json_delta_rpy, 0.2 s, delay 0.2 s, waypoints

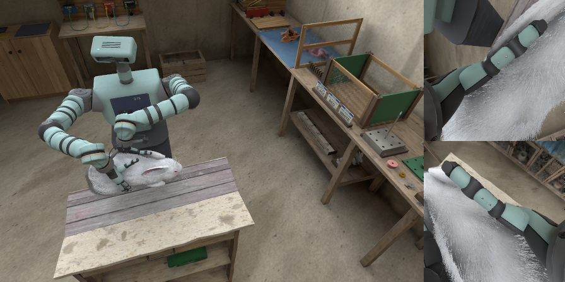R 510 -59 378, -67 26 -70, 74 10 -67, 81, tips 103 3 28, 18 105 96, 3 104 101. L 485 -55 377, 67 -25 -70, 74 11 66, 81, tips 103 -3 28, 19 -109 93, 6 -115 94. Base. Camera 1254 108 1241, -68 18 -71, 25 97 0

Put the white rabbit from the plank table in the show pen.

{"right": {"position": {"x": -8.6, "y": 9.1, "z": 5.8}, "rotation": {"roll": 0.2, "pitch": -0.8, "yaw": 1.0}, "grip": 0.90, "thumb": {"thumb_x": 0.0, "thumb_y": -0.5, "thumb_z": 0.6}, "index": {"index_x": 0.0, "index_y": -12.4, "index_z": 7.0}, "middle": {"middle_x": 0.3, "middle_y": -14.1, "middle_z": 4.3}}, "left": {"position": {"x": 5.1, "y": 6.8, "z": 6.2}, "rotation": {"roll": -0.3, "pitch": 0.4, "yaw": 0.5}, "thumb": {"thumb_x": 0.0, "thumb_y": 0.1, "thumb_z": 0.0}, "index": {"index_x": -1.0, "index_y": 12.3, "index_z": 7.2}, "middle": {"middle_x": -2.0, "middle_y": 15.9, "middle_z": 7.9}}, "base": {"forward": 1.7, "left": 111.0, "turn_left": 0.3}}
